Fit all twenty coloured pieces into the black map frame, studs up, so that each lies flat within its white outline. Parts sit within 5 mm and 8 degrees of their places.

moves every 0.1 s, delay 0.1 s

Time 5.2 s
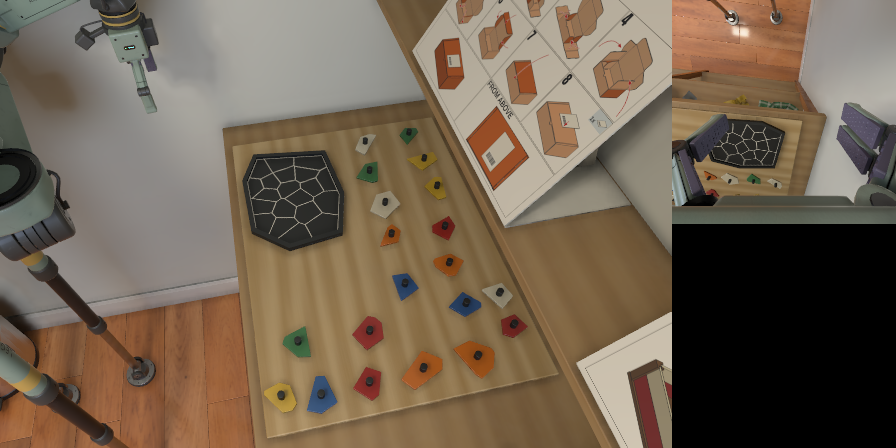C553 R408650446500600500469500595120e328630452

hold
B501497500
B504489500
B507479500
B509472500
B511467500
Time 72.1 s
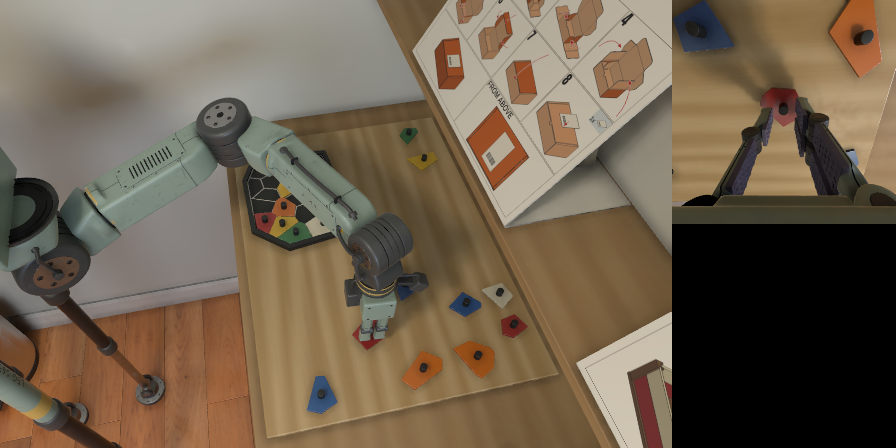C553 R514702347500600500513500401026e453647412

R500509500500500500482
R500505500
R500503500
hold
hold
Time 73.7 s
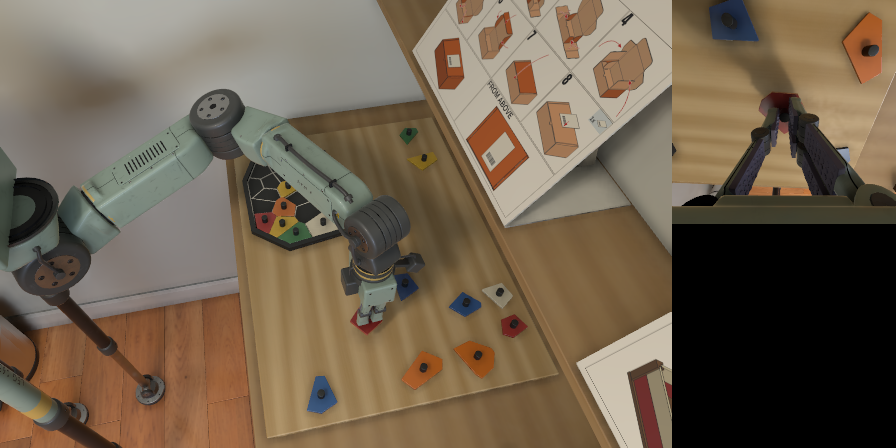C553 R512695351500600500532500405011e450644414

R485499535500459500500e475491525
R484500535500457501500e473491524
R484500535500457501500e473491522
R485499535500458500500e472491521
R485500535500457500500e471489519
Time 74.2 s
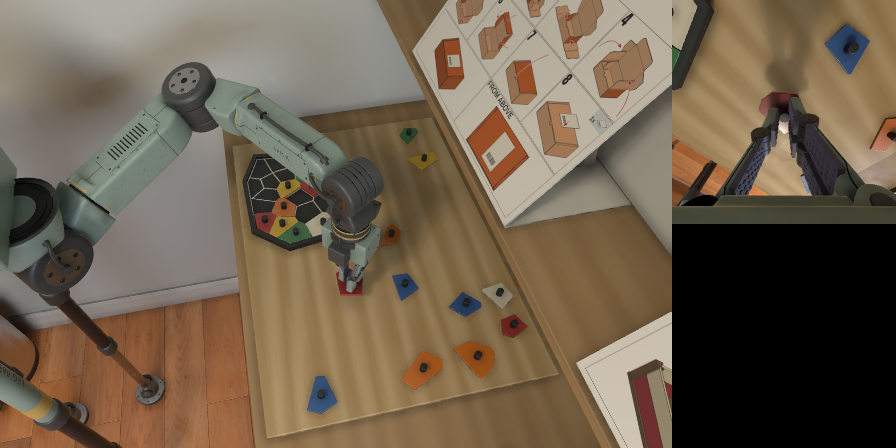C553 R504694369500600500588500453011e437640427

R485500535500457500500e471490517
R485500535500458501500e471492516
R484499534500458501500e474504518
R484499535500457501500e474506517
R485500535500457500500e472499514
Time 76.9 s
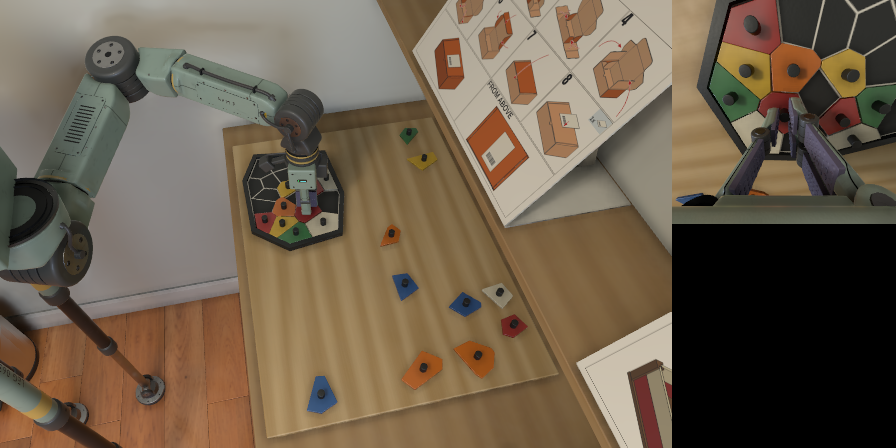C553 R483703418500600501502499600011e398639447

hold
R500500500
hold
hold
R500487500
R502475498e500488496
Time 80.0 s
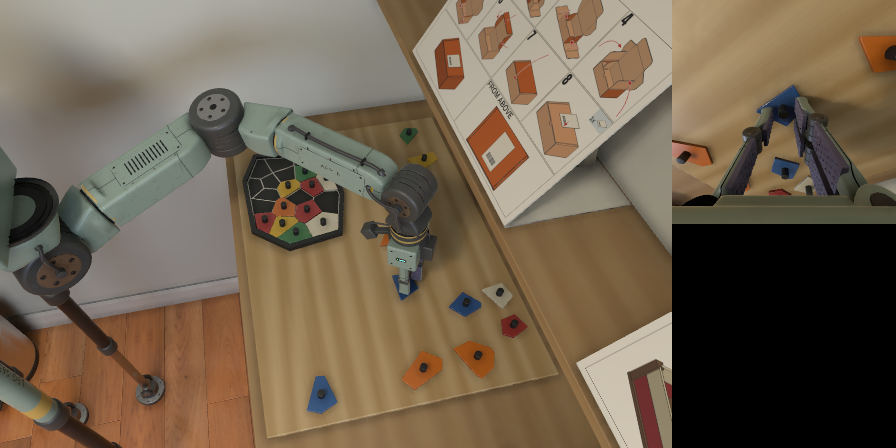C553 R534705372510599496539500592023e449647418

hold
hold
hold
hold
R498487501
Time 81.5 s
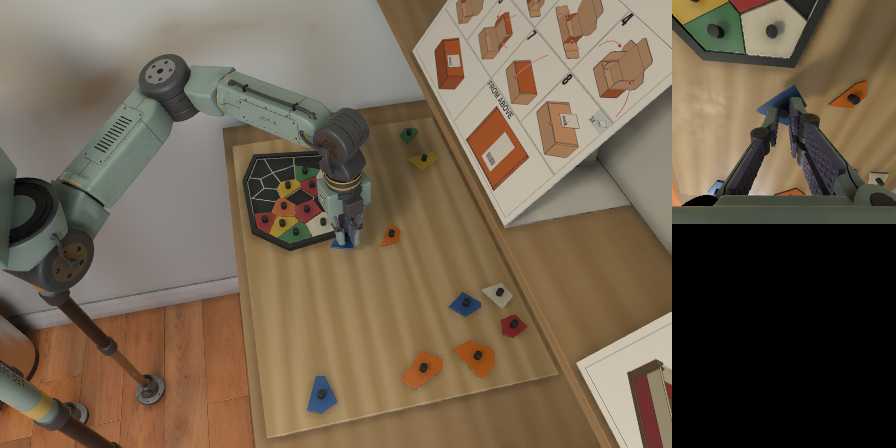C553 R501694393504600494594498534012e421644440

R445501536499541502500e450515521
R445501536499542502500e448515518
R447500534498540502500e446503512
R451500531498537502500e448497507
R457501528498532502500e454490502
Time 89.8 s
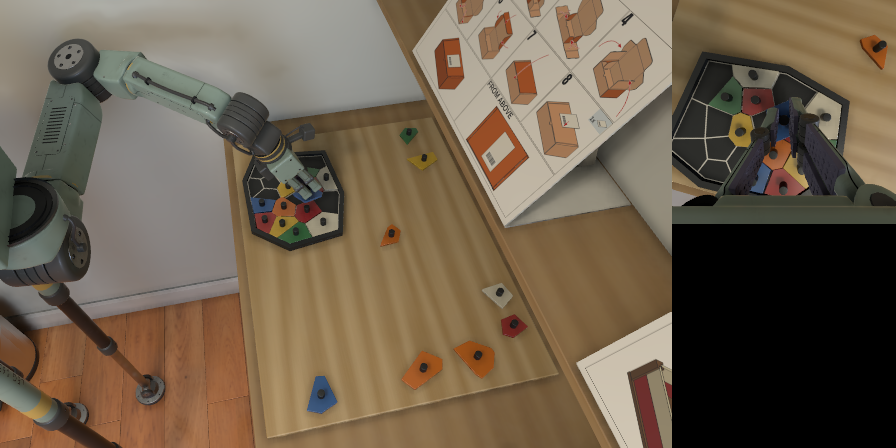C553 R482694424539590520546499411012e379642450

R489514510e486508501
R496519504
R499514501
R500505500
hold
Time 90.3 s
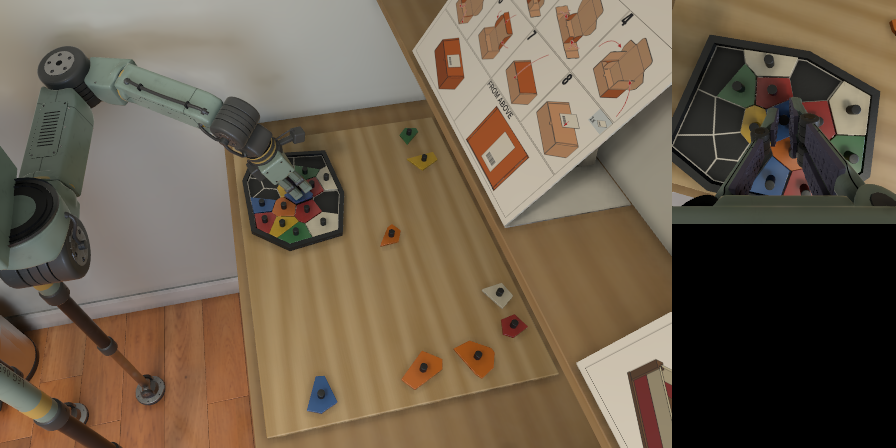C553 R478700428539590520546500411012e371647451

hold
hold
R500501500
R501503501
R501504501
R500504501
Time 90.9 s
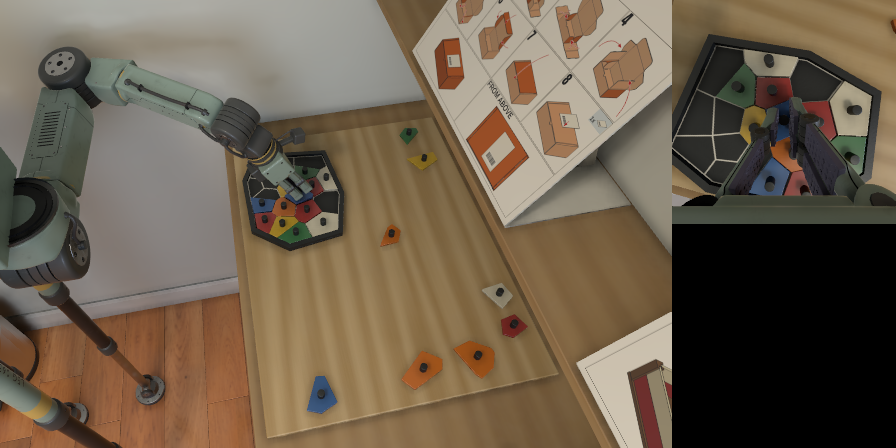C553 R479701428539590520546500411012e372647451

R499504500
R499504500500500500510
R500502500500500500507
hold
hold
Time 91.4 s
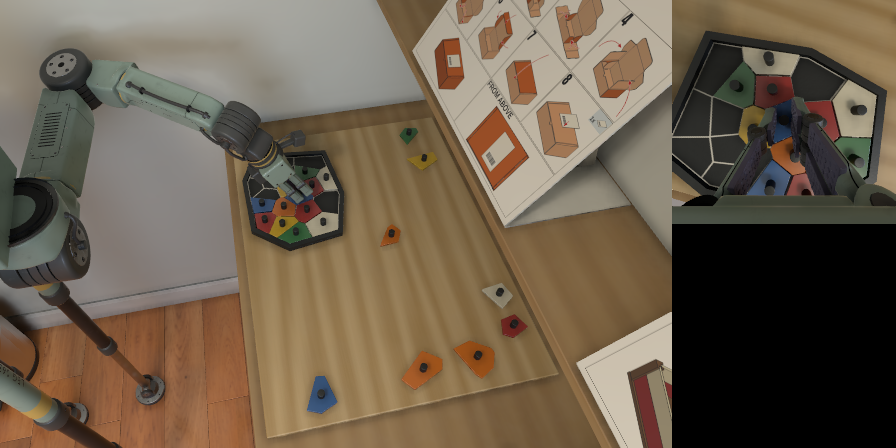C553 R479702428539590520546500411019e372648451

hold
hold
R494487497
R491475493
R503477489499499501500e509484497
R522489486498498502507e531487499
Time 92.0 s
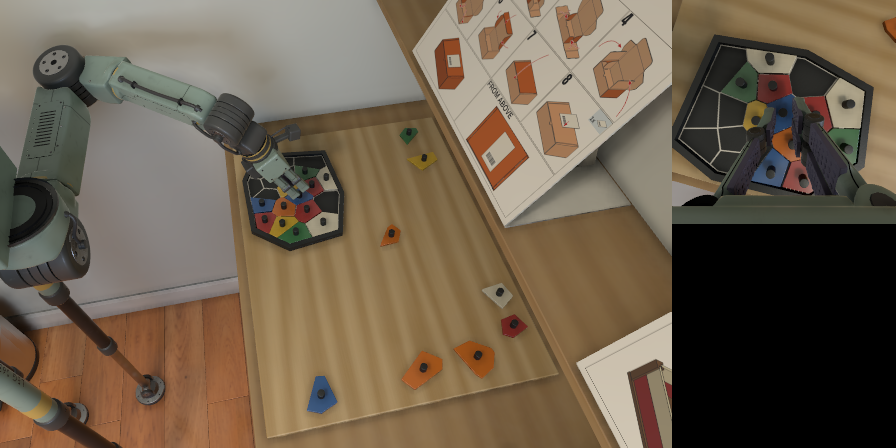C553 R476696426539590520546500411019e370646450

R540497481497496504500e555488498
R549500476497495505500e568491494
R553501473497495505500e572492488
R554501474497495505500e569495483
R554501474497495505500e567498478
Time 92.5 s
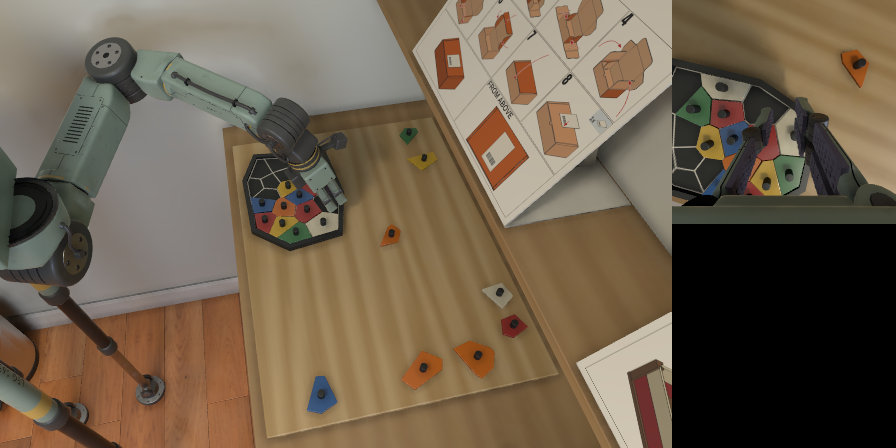C553 R499695415530594517552499415026e397640448

R554501474497495505500e563500474
R549505476497495504500
R542508480498496503500
R531512486499497502500
R521512492499498501500
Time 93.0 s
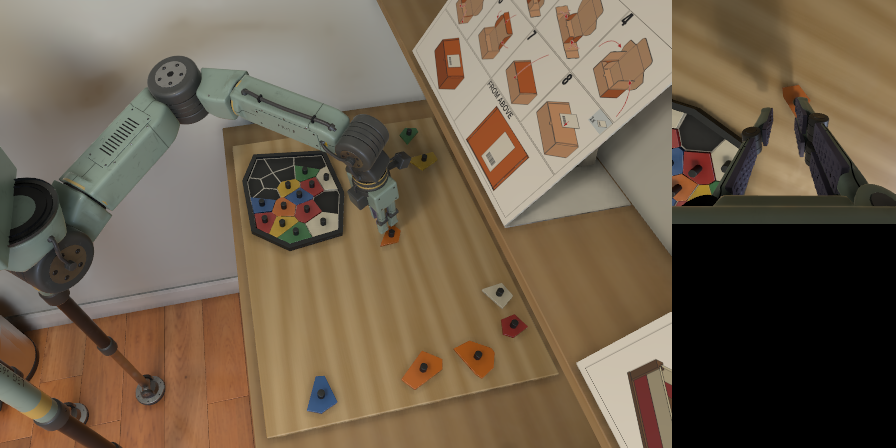C553 R524697403520597514559500420026e429641434

R511508498
R504503500
hold
hold
R502506502
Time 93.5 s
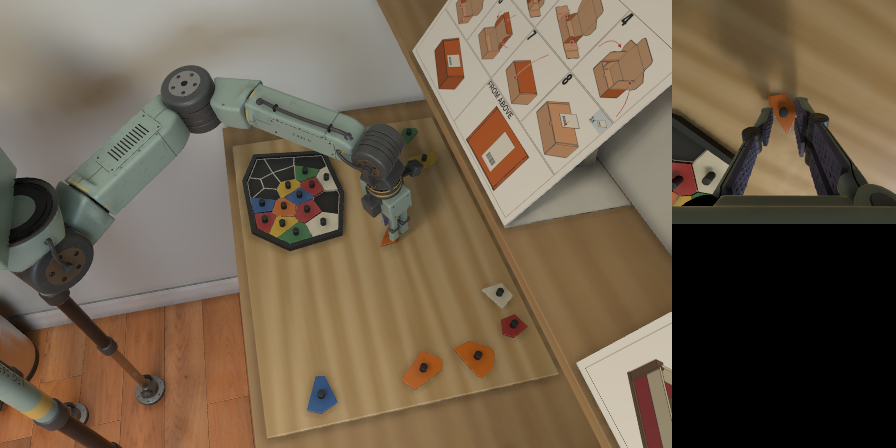C553 R528700401519597514561500420026e435644431

R503511503
R503512502e501503500
R502509501500500500482
R501505501
hold
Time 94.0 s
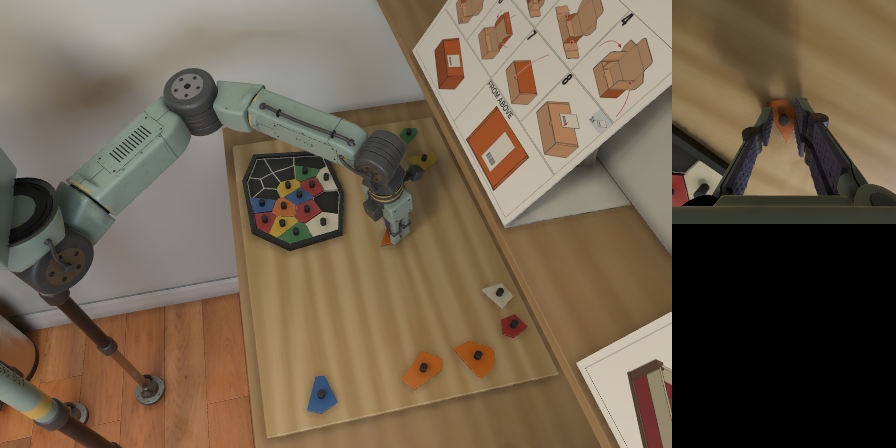C553 R529704402519597514561500420024e435646431

R500501500
hold
hold
hold
hold
R497487498
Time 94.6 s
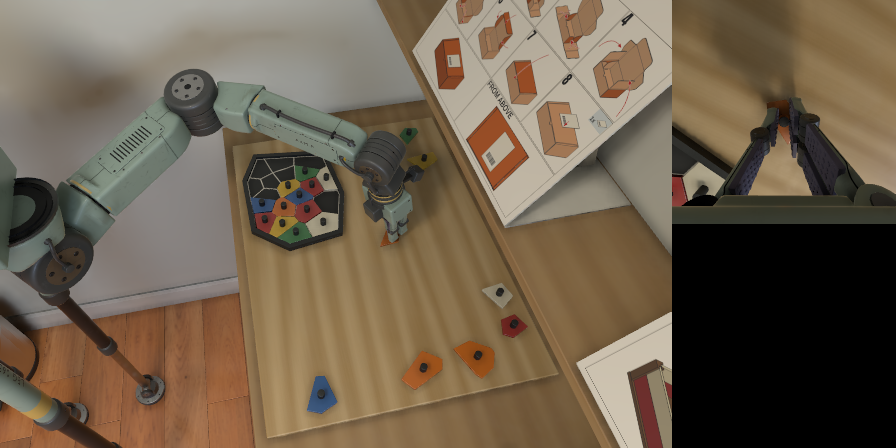C553 R529705402519597514561500420012e435646431

R493474497
R484471503500497500500
R474480511500494500500e478485511
R461489519500491501500e467487518
R452495523499489501500e458490522
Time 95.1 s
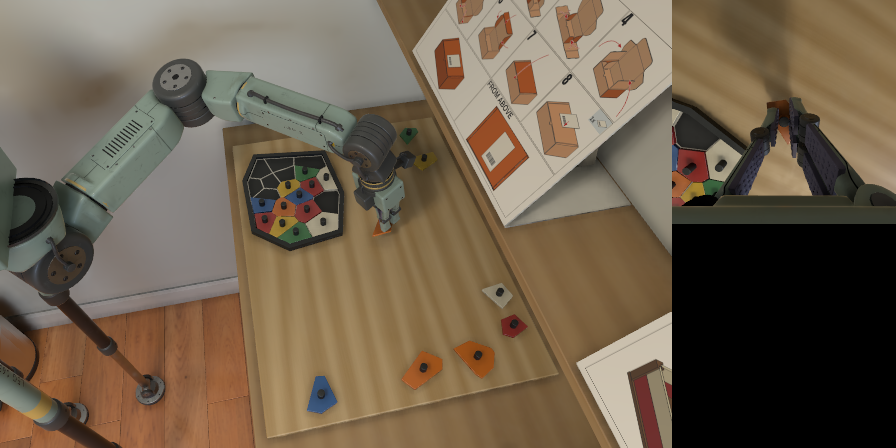C553 R523695404519597515564500423012e430641434

R447499526499488501500e452493523
R446501527499487501500e451494520
R445500526500487501500e450495517
R446500526500487501500e450496513
R446500526500487501500e448496510
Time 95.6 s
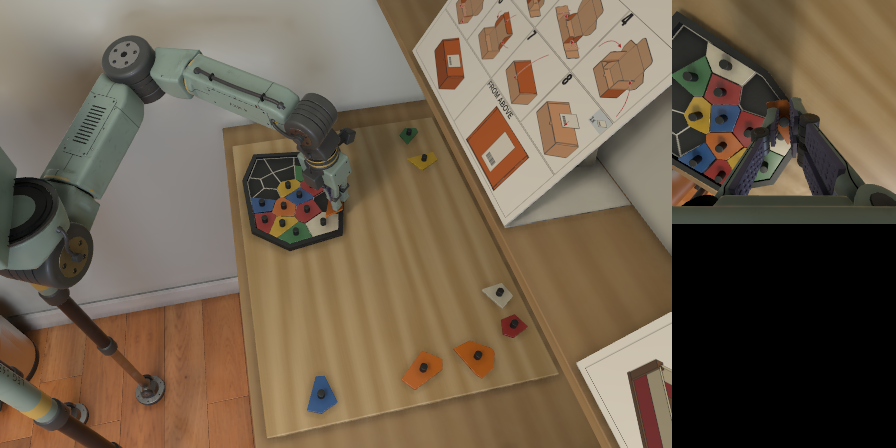C553 R496694417516597518579499438012e405637445

R446501526499487501500e448498507
R446500526500487501500e446498504
R448500525500488501500e447499501
R452500523500489501500e451500498
R458501521500490501500e457501496
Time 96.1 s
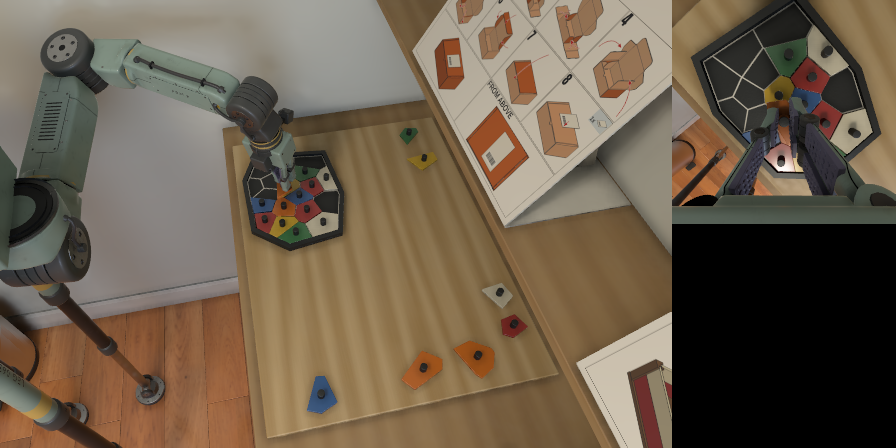C553 R468694430511597521590499457012e376636448

R468504516500492501500e468502496
R478507510500495500500
R488514505
R496519502500499500500
R500513501
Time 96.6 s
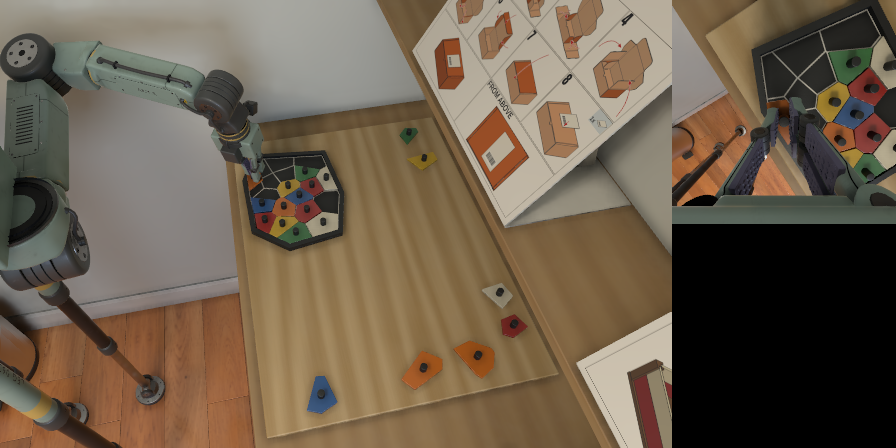C553 R453697437508597522595499468012e360638447

hold
hold
R500500500
hold
R500501500
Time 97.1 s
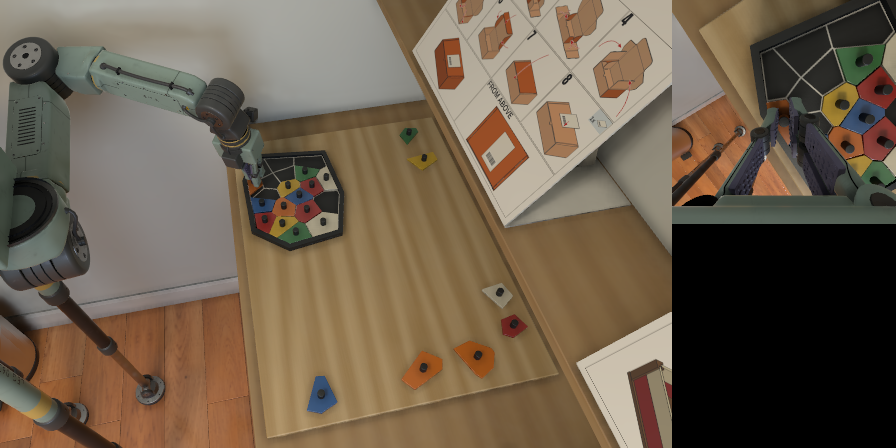C553 R453700438508597522595499469012e361640447

R500502500
R500504500
R500505500
R500505500
R500504500501500500510
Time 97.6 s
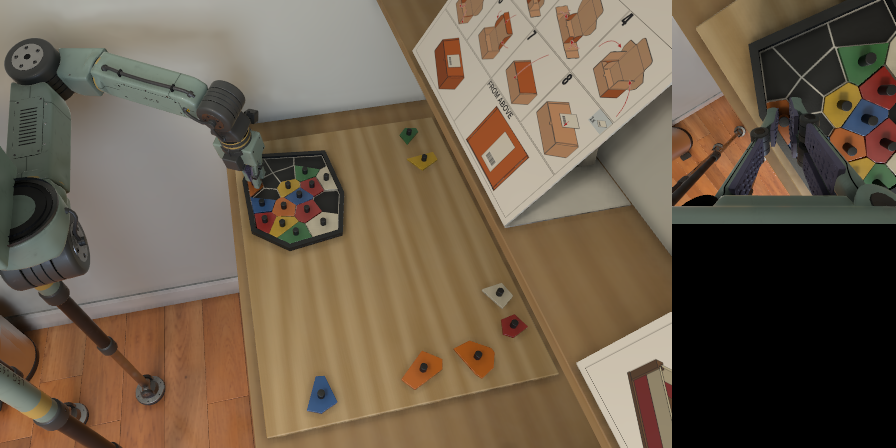C553 R453702438508597522595499469012e361641448

R500502500501500500507
hold
hold
hold
hold
R499486497e499489496
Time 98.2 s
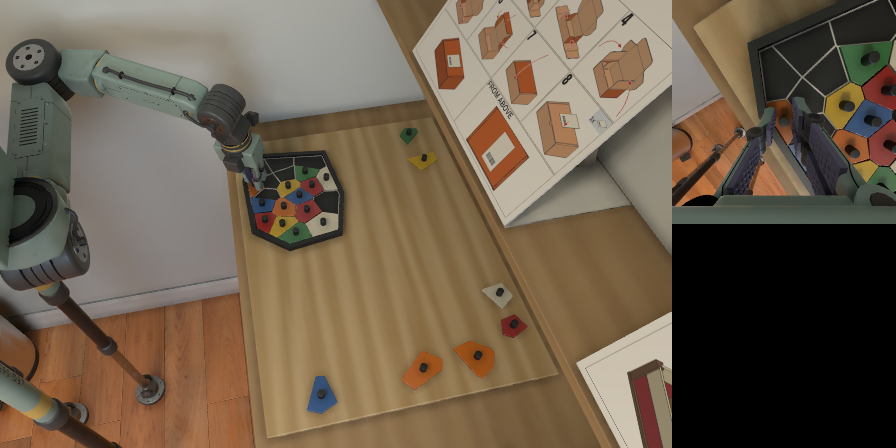C553 R453703438508597523595500469019e361641448

R499475493
R507477485499499500500
R517489476499498501507
R529497465499497501500e547501507
R535500457500496500500e558505506
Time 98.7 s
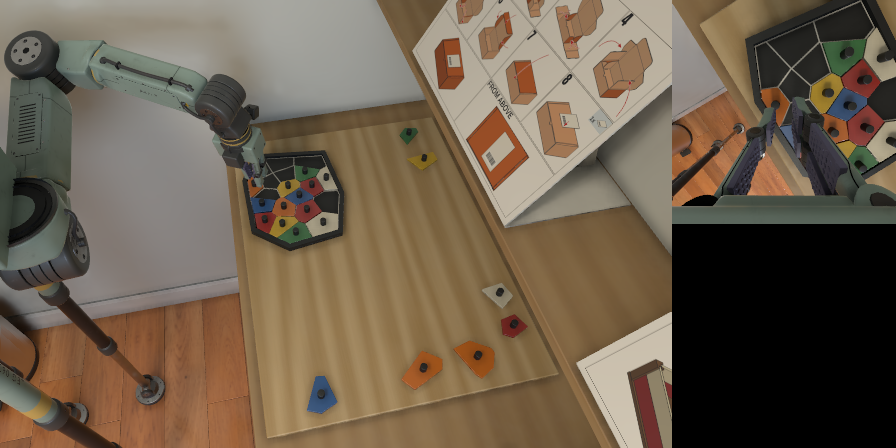C553 R456695431508597522595499470019e366636447

R539500451500495500500e564500501
R538501451499495500500e563492493
R538500450499496500500e563490487
R538500452499496500500e560492483
R538500452499496500500e558495479
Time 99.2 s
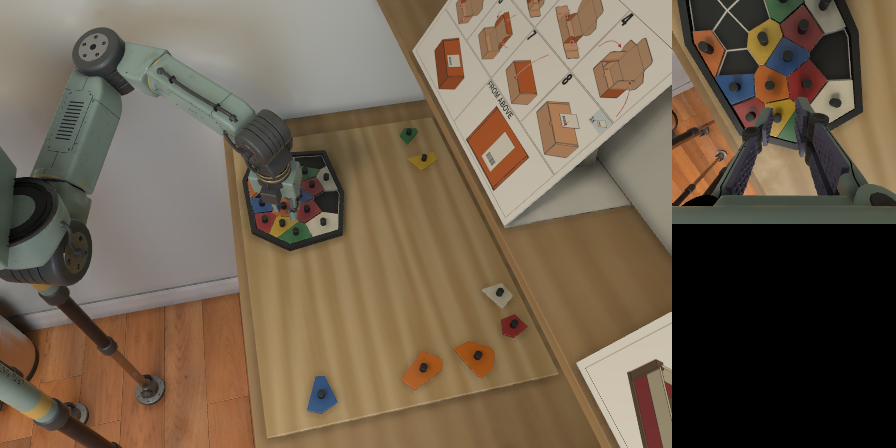C553 R475695407505597522598500478026e398634445

R538500452499496499500e556496475
R538500451500496499500e555498471
R539500451499495499500e554500467
R538500452499496499500e549501465
R538500452499496499500e547503462
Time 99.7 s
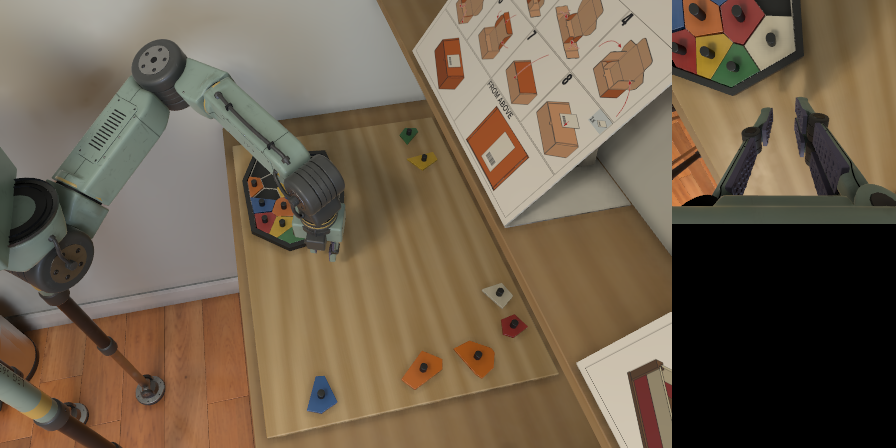C553 R495695382503598522599500486026e428632431

R538500453500496499500e544505459
R539501451499496499500e542506454
R539501452499496499500e538507452
R539500451499496499500e536509448
R539500452500496499500e532509445
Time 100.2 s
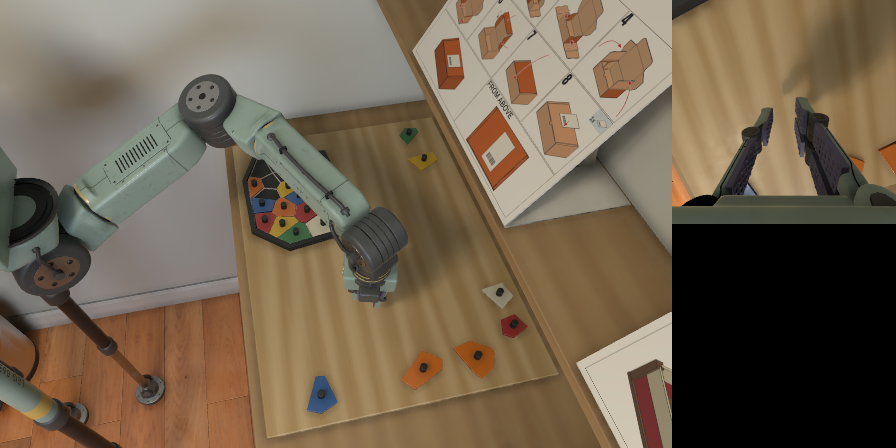C553 R515695356501598521600500494026e451635408

R538501453500496499500e528511442
R536504457500496499500e522512444
R530508464499497499500e516511450
R522511475499498499500e510509463
R514512486
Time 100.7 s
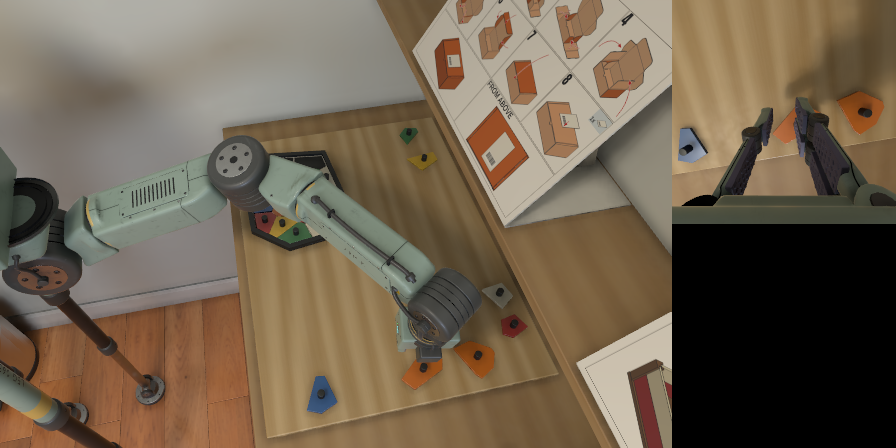C553 R533697332499598521600501501026e465640378

R508508495
R503504499500500499500
hold
R500500501
hold
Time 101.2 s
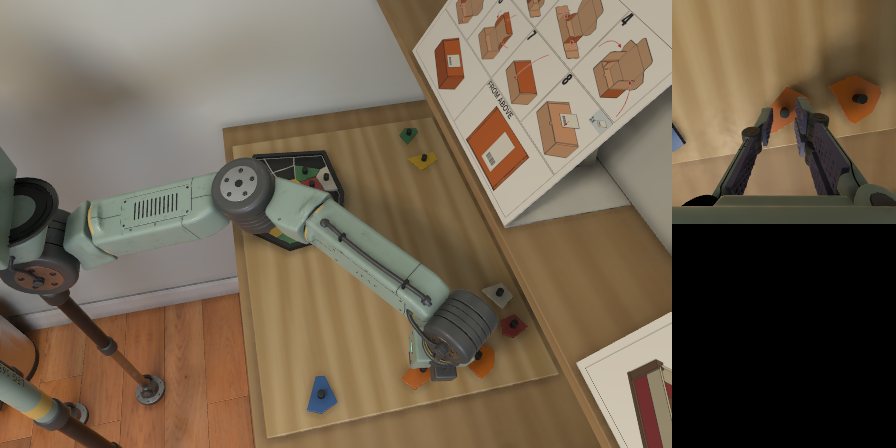C553 R537700328499598521600500502026e466643372

hold
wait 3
R501506502
R501511503
R500512503
R500508502500500500482
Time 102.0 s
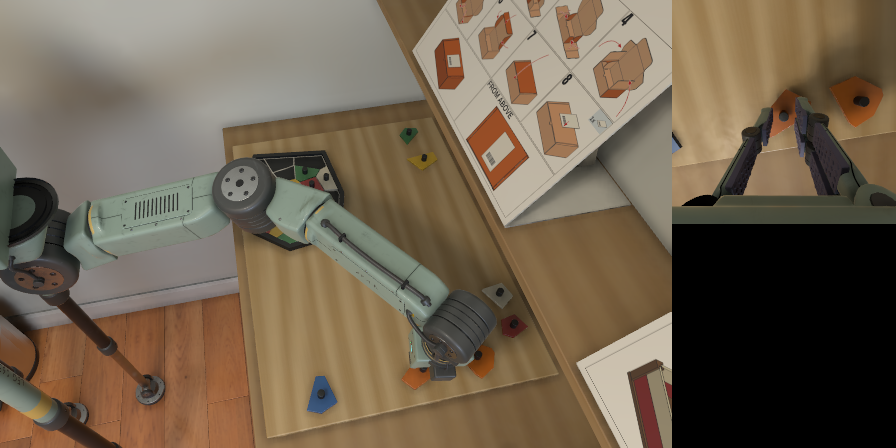C553 R537702329500598521600500502026e467644373

R500505501
R500503501
hold
hold
hold
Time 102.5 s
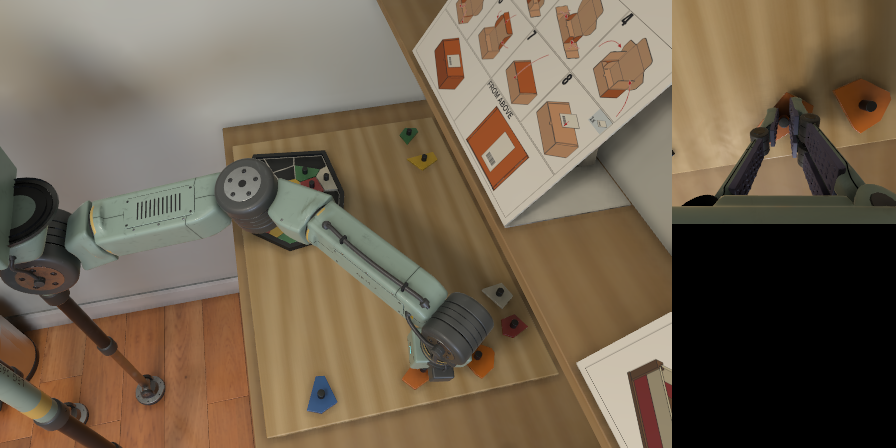C553 R537705330500598521600500502012e467645374

hold
R500500500500500500496
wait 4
R499501499
hold
hold
hold
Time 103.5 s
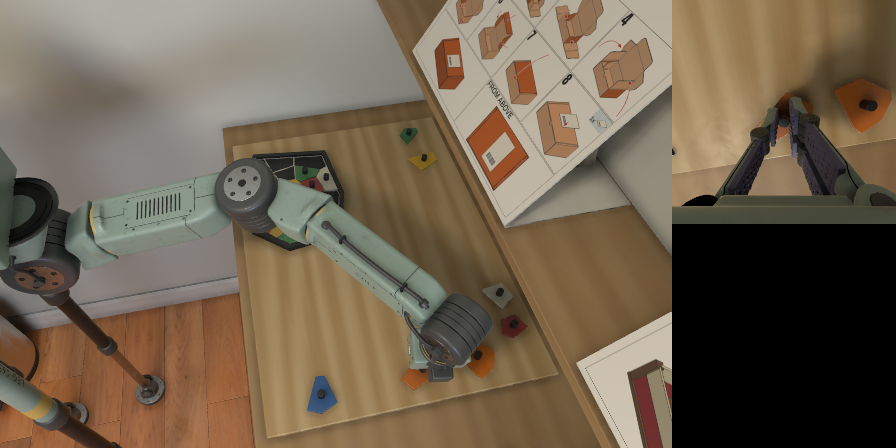C553 R537705330500598521600500502012e467645374

R500487497
R500475496
R495471508500502499500e494482509
R489478525500505500500e490482529
R483488544499508500500e485483550
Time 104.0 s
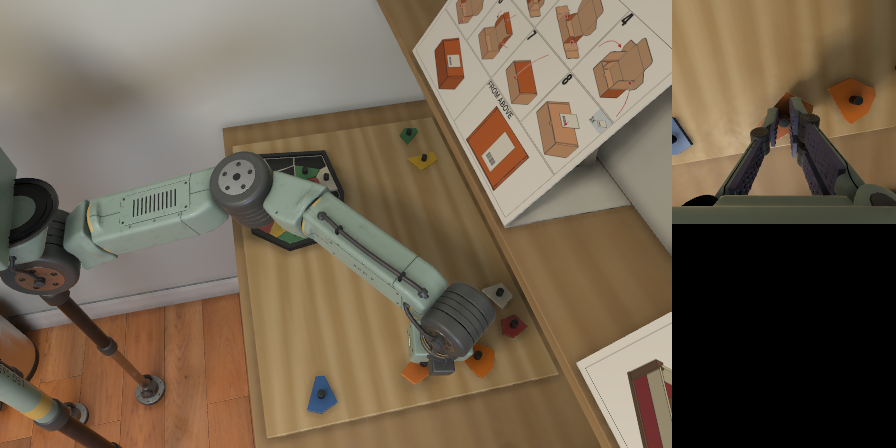C553 R536696331501598521600499500012e466641374

R479495553499509501500e479487559
R477498557499510501500e475490560
R476499557499510501500e472493556
R476500559499511501500e468494554
R476500560500511501500e464495551
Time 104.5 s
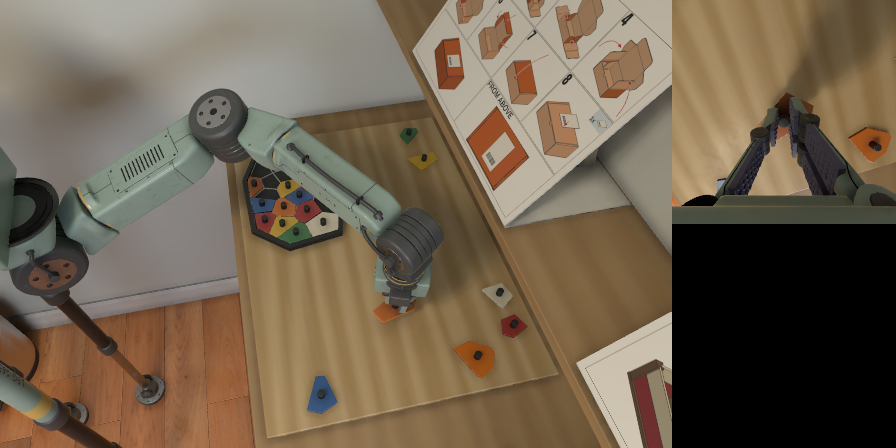C553 R525694359504598519598499483012e455635402

R476499558500511501500e464498546
R476500558500511501500e463511547
R476500558500510501500
R477500557500510500500
R476499558500510500500
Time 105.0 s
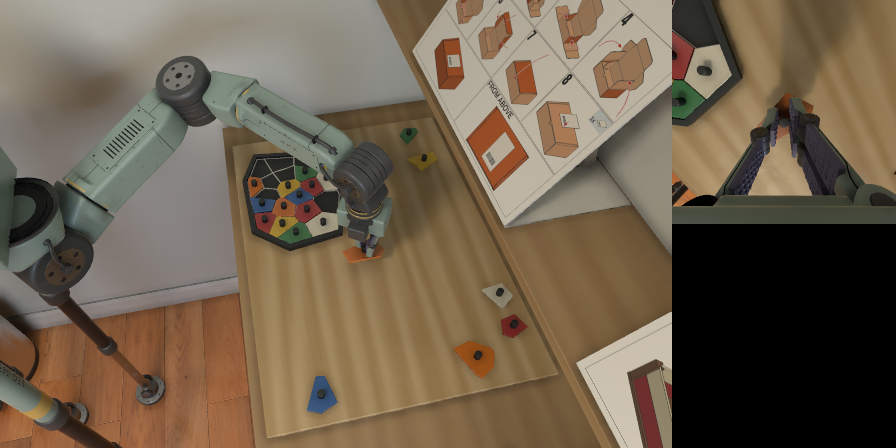C553 R512694389507598517593500464012e435637427

R476500556500510500500e457504529
R477500557501510500500e456503525
R476500558501511500500e456504522
R476500557500511500500e457507519
R477500557500511500500e459508516
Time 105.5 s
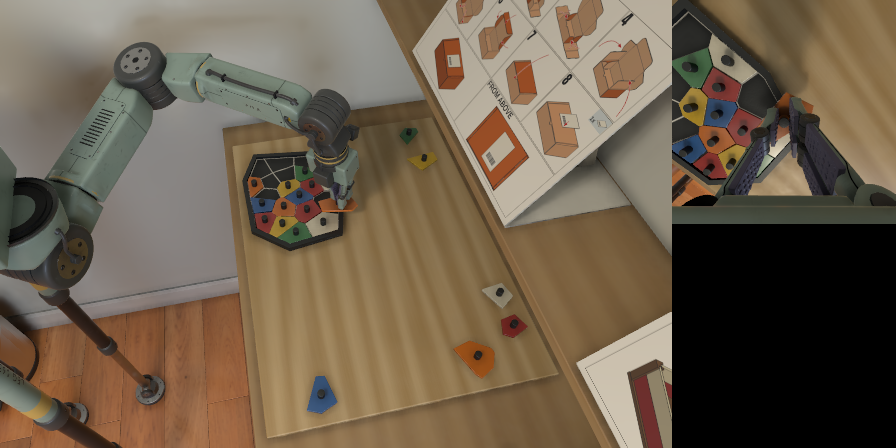C553 R500694419511598516584499446012e412640443

R477500557501510500500e461508513
R477500556501510500500e464508510
R479500551501509500500e467509508
R482500544501508500500e474507505
R486502534501506500500e481504503
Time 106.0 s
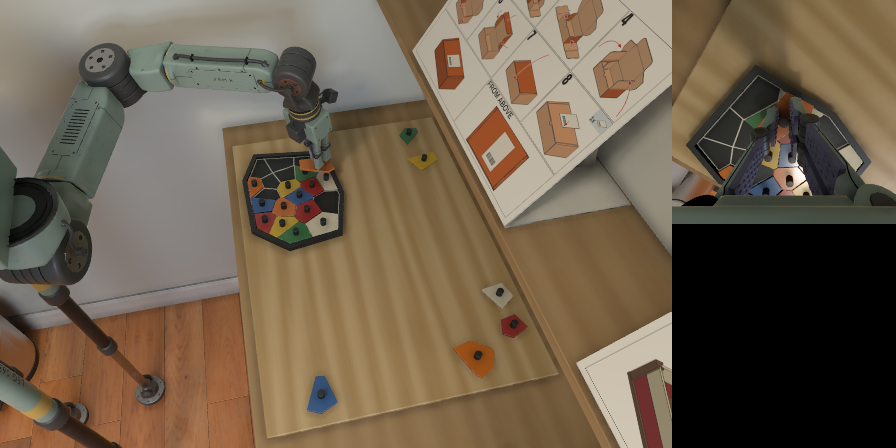C553 R489694448514598514574499432012e392645450

R490507523501504500500
R495514512501502500500
R498519504500501500500
R500514500
R500505500
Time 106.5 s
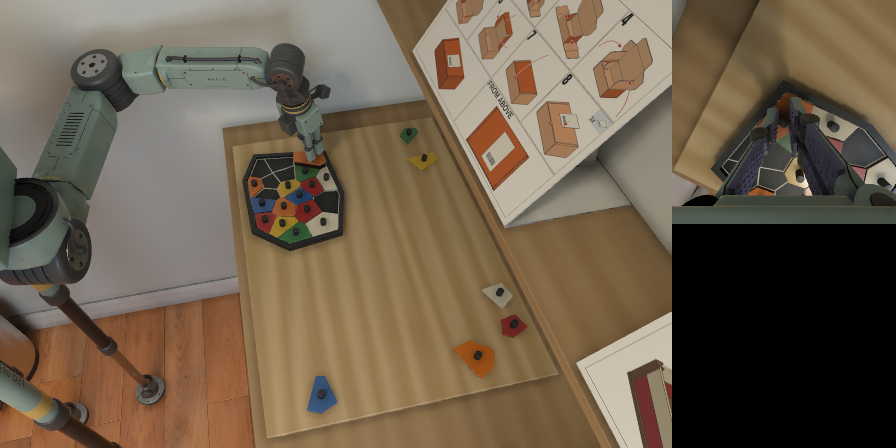C553 R485700456515598514570500428012e386649451

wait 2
R500500500
R500502501
R500503501
R500504501
R500503500
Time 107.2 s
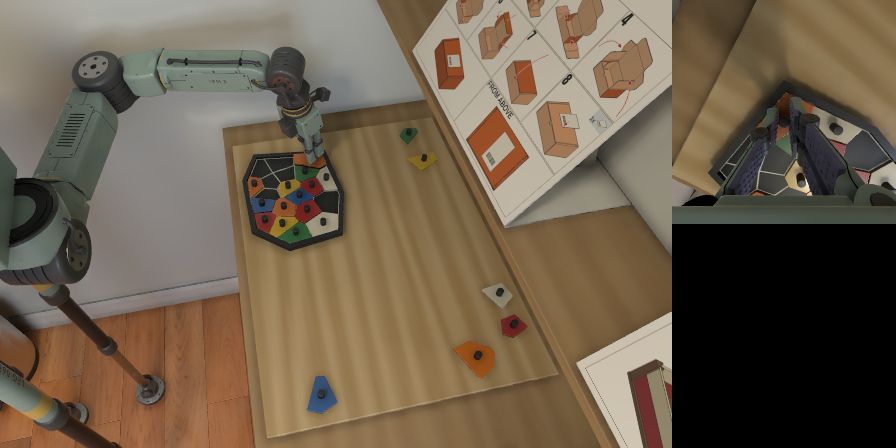C553 R485702457515598514570500428012e386650452

R500503500
R500503500500500500510
R500502500500500500507
hold
hold
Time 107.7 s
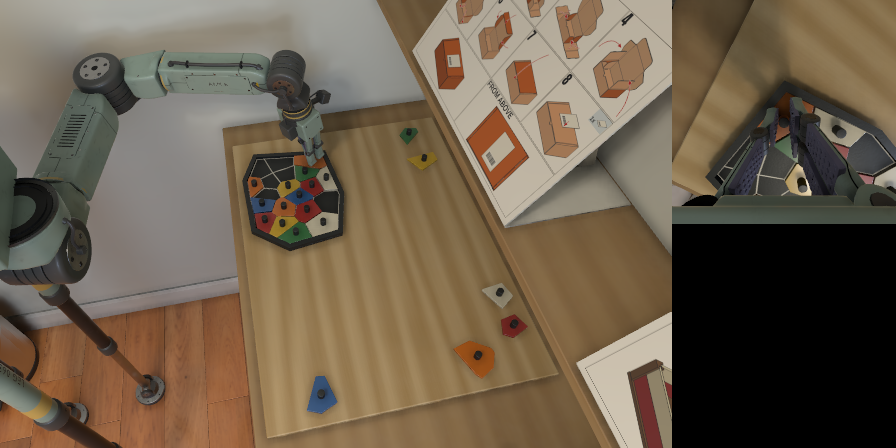C553 R485703457515598514570500428016e386651452

hold
hold
R498486498
R499474496500501500500e499484497
R511477496502502498500
R529489498503503496507
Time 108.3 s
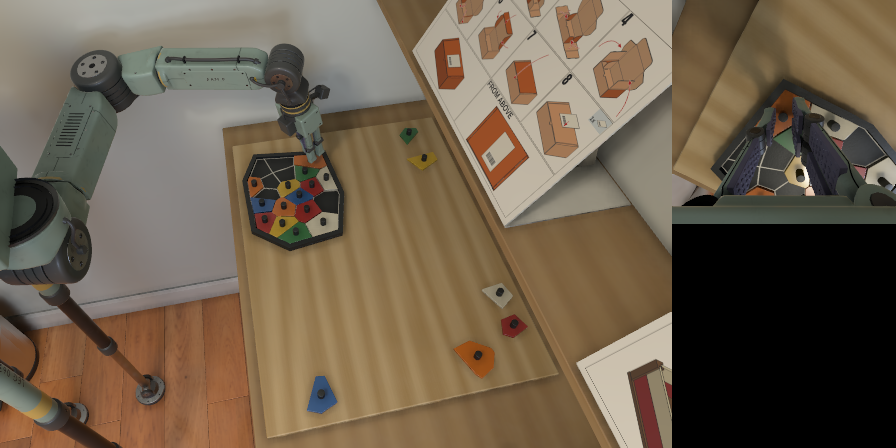C553 R485698456515598514569499428019e385648451

R548497499504505493500
R560498499506506491500e539502494
R564498499507506491500e542502491
R567498498508507490500e544504489
R567499499508507490500e544507487
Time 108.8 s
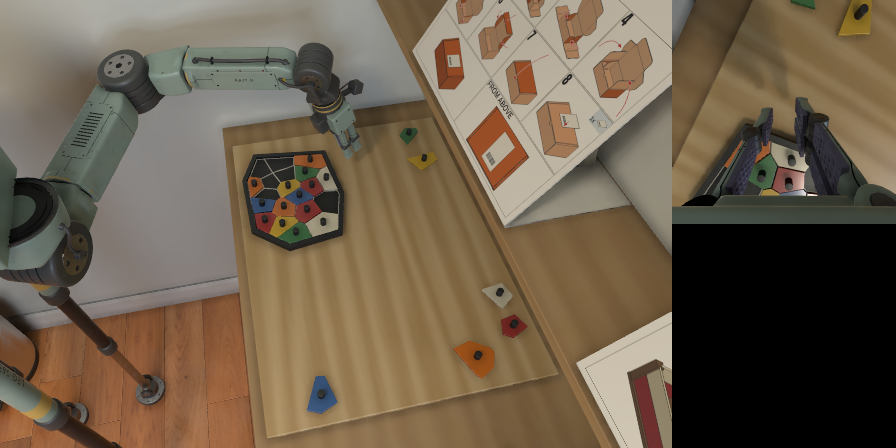C553 R509694455528594520563498422026e402648448

R566500499508507490500e542507485
R559503499507506491500e537510485
R553507499507505491500e535510485
R541512501506503494500
R529513503504502496500
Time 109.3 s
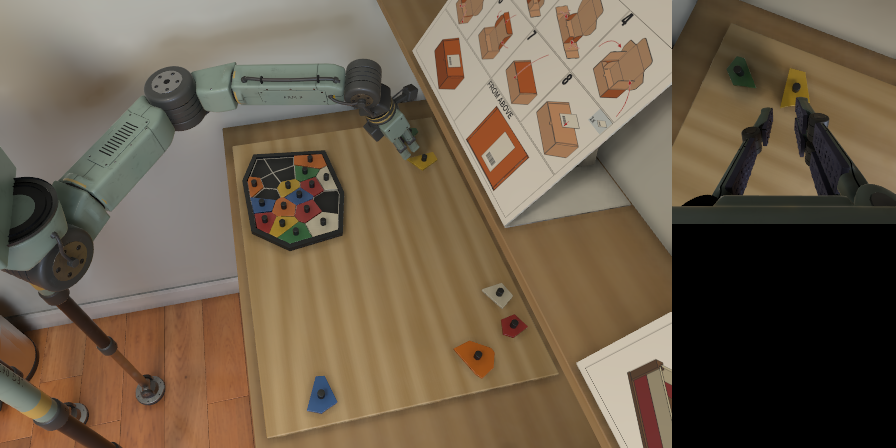C553 R541695455544586527554499416026e424652440

R516508503502501497500
R506503502
hold
hold
R504507502
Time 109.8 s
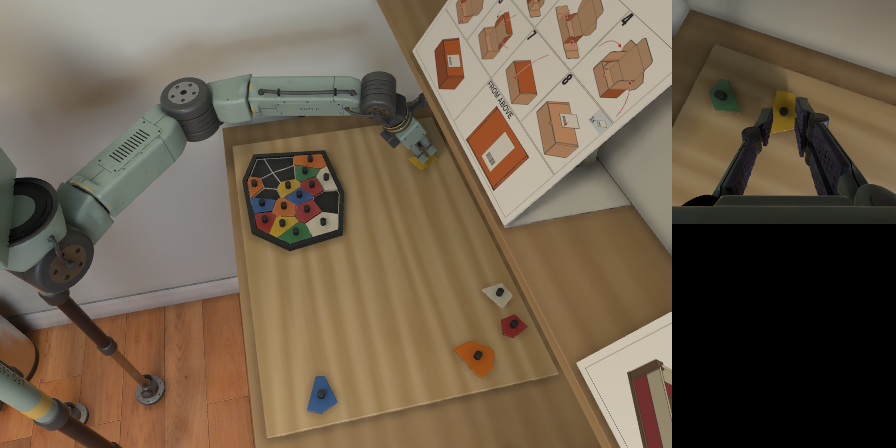C553 R549699455547583529552500415026e429655437

R507512505
R508513505
R505509504500500500482
R503505502
hold
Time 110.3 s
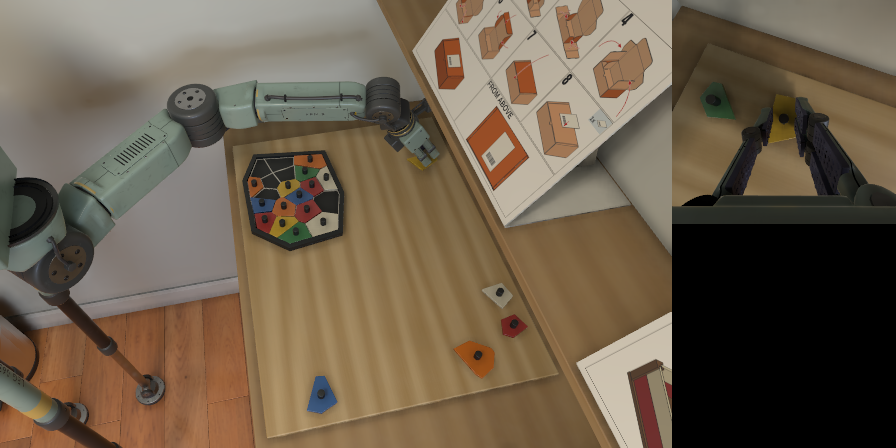C553 R551703457547583529552500415026e432658436

hold
hold
hold
hold
R500500500500500500496
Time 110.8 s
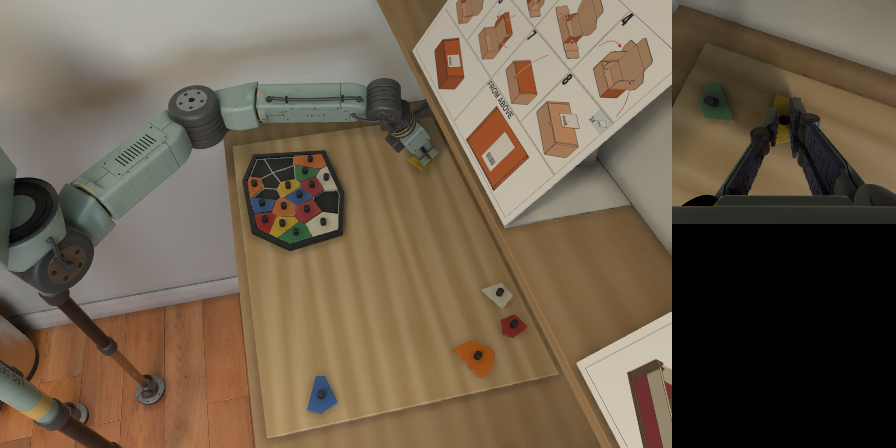C553 R552704457547583529552500415012e432658436

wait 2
R492486495
R484474491
R475471493500501500500e475481513
R468480498500503500500e467485517
R456490500499504501500e454493522
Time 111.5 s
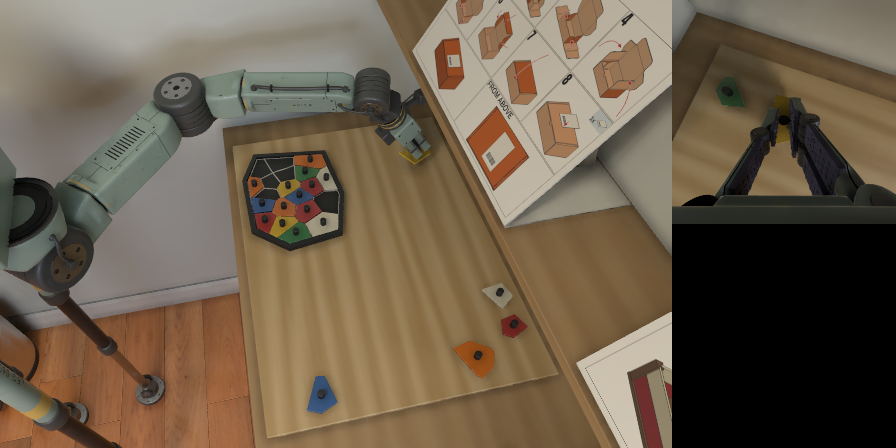C553 R544695455548583529551500414012e426653439

R446496500499505501500e447496523
R440499500499506501500e439499522
R439500500499506501500e437501518
R440501499499506501500e438503513
R440501499500506501500e440502508
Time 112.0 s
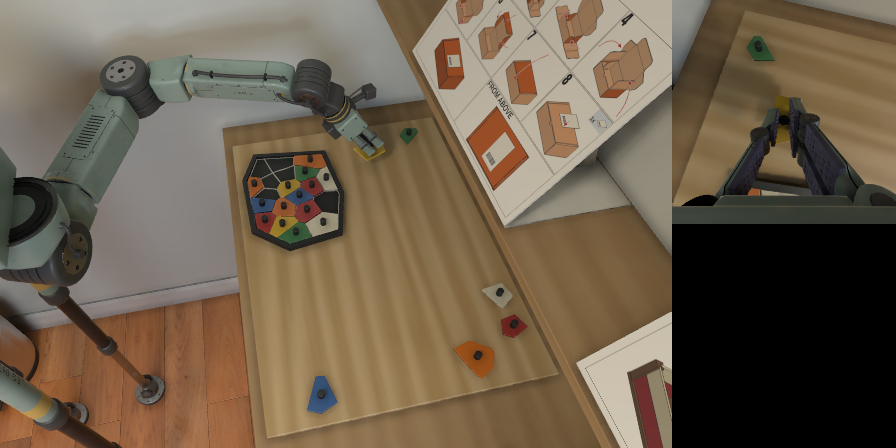C553 R516693455550583524543500410012e399651450

R440500499499506501500e438503504
R440499500499506501500e438506500
R438500500499506500500e436507495
R441501500500506500500
R447500499500505500500
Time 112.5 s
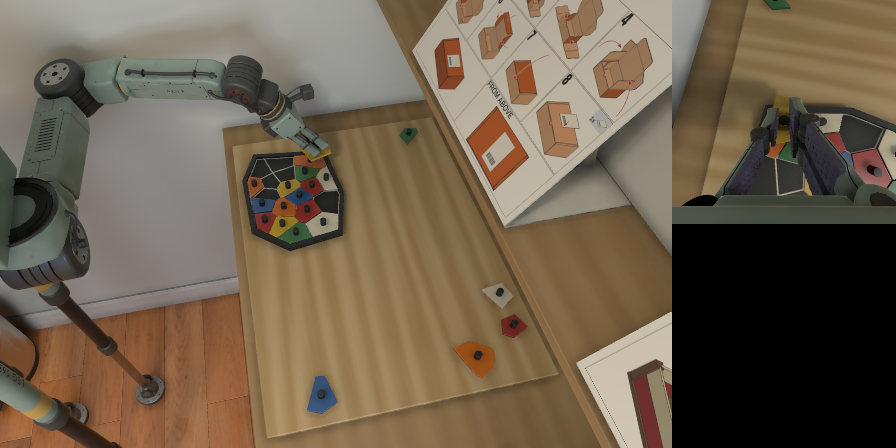C553 R484693455553583518533500406012e366654451

R454500499499504501500
R464503500499503501500e464506488
R475507500500503500500
R487514500
R495518500
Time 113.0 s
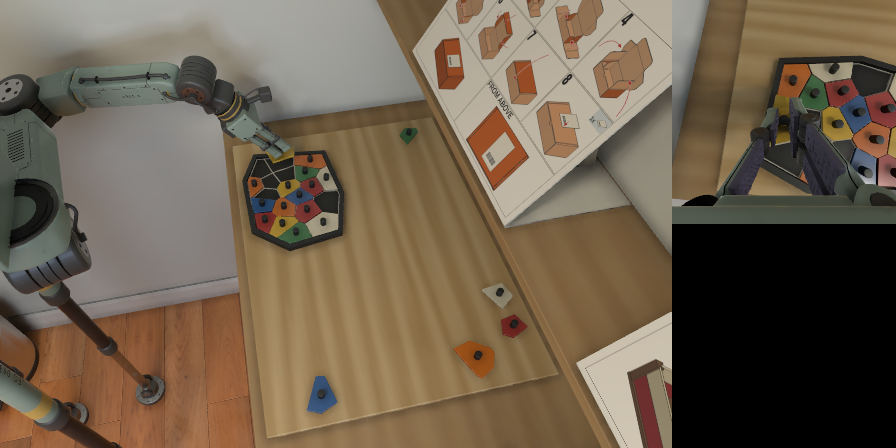C553 R465695454554583515527500404012e344659446

R499514500
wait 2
R500500500
hold
R500502500
R500503501
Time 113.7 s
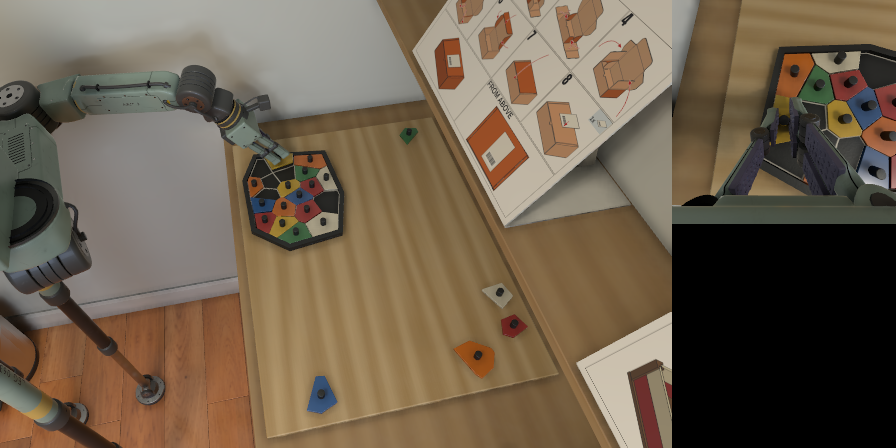C553 R465700454554583515527500404012e342662445

R500504501
R500505500
R500504500
R500503500500500500510
R500502500500500500507
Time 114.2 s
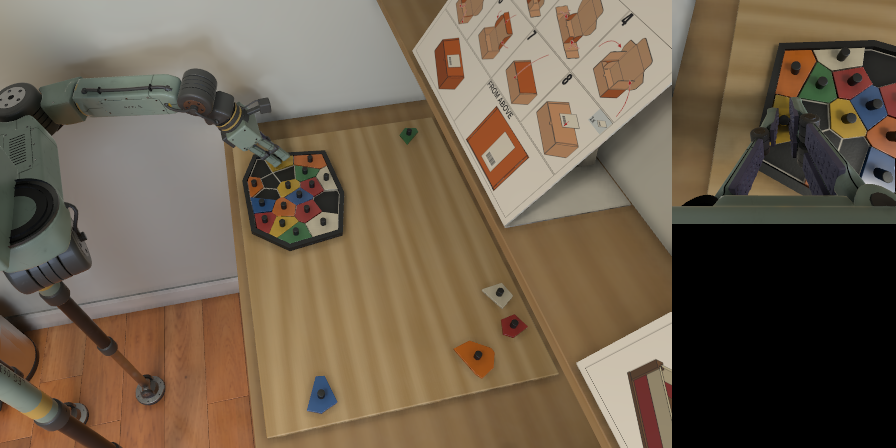C553 R465702455554583515527500404012e342663445

hold
hold
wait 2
R500500500
R500500500500500501489
hold
